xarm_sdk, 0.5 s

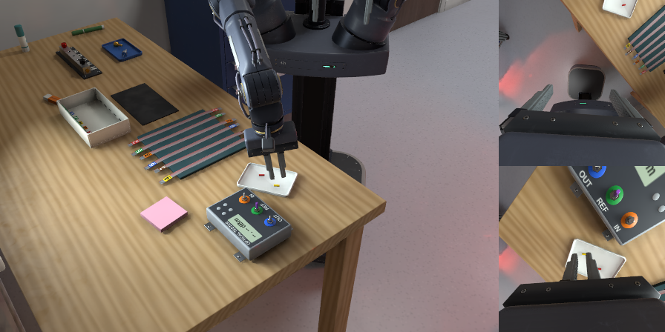R 667 -21 857, -2 15 -99, 27 -95 -15, 15. L 368 85 1111, 0 0 -100, 0 -100 0, 110. Camera 1536 107 1597, -75 -17 -63, -20 98 -3
right.set_servo_cartesian([667.2, -21.1, 856.9, -171.6, -1.4, 15.5])
right.set_gripper_position(117)
left.set_servo_cartesian([367.8, 84.5, 1111.1, 180.0, 0.1, 0.0])
left.set_gripper_position(850)

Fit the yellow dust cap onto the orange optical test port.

right.set_servo_cartesian([664.1, -21.1, 851.1, -166.4, -13.1, 48.3])
left.set_servo_cartesian([367.9, 84.6, 1111.1, 180.0, 0.1, 0.0])
